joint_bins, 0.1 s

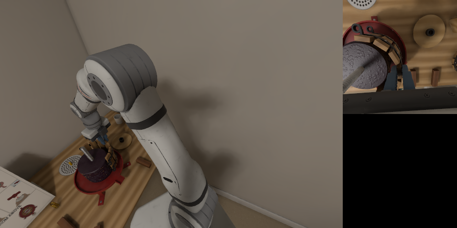R joints -28 23 108 0 50 -10, 497 235 218, 0 0 -100, 63 -78 0, 10. Torso joints 508. Base. Camera -2 112 765, 65 -34 -68, -46 -89 0

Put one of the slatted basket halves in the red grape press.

126 129 129 128 125 130 0 128 128 128 128
